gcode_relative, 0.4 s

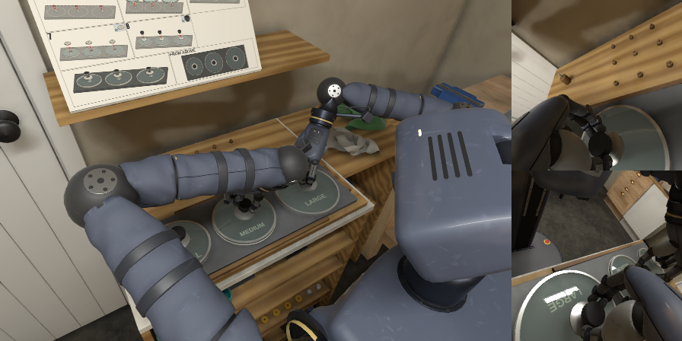R 434 -177 84, 0 0 -100, -49 87 0, 29, tips 15 24 125, 24 68 126, 6 67 126, -10 40 66, -21 39 60. L 439 23 85, 1 0 -100, -93 -37 -1, 28, tips 15 -24 125, 24 -67 126, 6 -68 126, -10 -40 66, -21 -39 59. Base. Camera 11 306 671, 59 -43 -68, -54 -84 5

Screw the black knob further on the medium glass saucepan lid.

T1 G91 G1 X0.0 Y0.2 Z0.1 A0.1 B0.1 C-12.9 S12.0
T1 M100 (thumb) -0.1 11.1 -1.7
T1 M100 (index) -0.9 -5.1 -0.8
T1 M100 (middle) 0.0 1.0 -0.6
T1 M100 (ring) 0.1 -0.4 -2.4
T1 M100 (little) -0.3 0.0 -3.2
T2 G91 G1 X0.4 Y0.1 Z-0.3 A0.0 B0.4 C-14.0 S11.6
T2 M100 (thumb) 0.4 -13.8 -3.7
T2 M100 (index) -0.4 5.9 -1.9
T2 M100 (middle) 0.0 0.6 -1.6
T2 M100 (ring) 0.0 0.0 -2.3
T2 M100 (little) -0.2 0.1 -3.0
